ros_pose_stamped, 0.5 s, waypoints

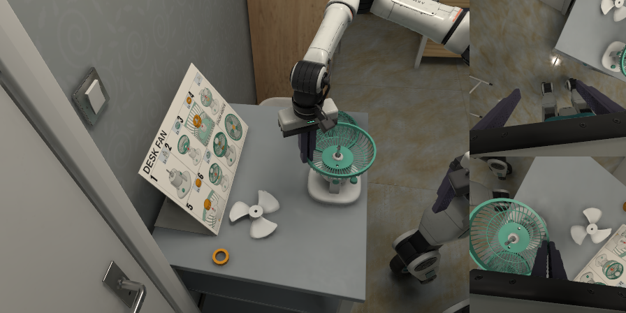R 458 -293 166, -1 0 -100, 99 -13 -1, 5. L 361 94 326, 0 0 -100, 0 -100 0, 128. Base. Camera 754 259 926, -13 -63 -76, -94 33 -12
right_pose: {position: {x: 0.4581, y: -0.2927, z: 0.1665}, orientation: {x: -0.753, y: -0.658, z: 0.006, w: 0.003}}
right_gripper: {position: 0.0047}
left_pose: {position: {x: 0.3607, y: 0.0936, z: 0.3263}, orientation: {x: 1.000, y: 0.000, z: 0.000, w: 0.001}}
left_gripper: {position: 0.1280}
base: {forward: 0.0000, left: 0.0000, turn_left: 0.000}

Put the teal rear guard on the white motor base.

right_pose: {position: {x: 0.4583, y: -0.2926, z: 0.1568}, orientation: {x: -0.753, y: -0.658, z: 0.006, w: 0.005}}
right_gripper: {position: 0.0237}
left_pose: {position: {x: 0.3607, y: 0.0937, z: 0.3262}, orientation: {x: 1.000, y: 0.000, z: 0.000, w: 0.001}}
base: {forward: -0.0003, left: 0.0000, turn_left: 0.000}
